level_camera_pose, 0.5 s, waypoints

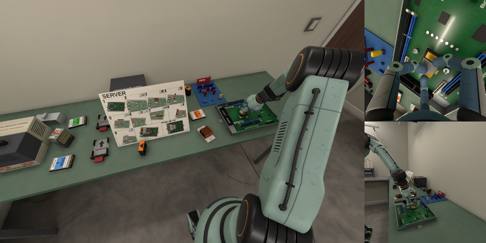R 399 641 599, -14 92 37, 13 39 -91, 22, tips 0 -3 129, 24 11 131, -25 12 132. Base. Camera 695, 0 79 61, 100 0 0
R600660400486592537513539409022t500500500i500500500m500500500 B500500500

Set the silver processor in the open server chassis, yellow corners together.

R600664400486592537514539409007i493499498m508499497
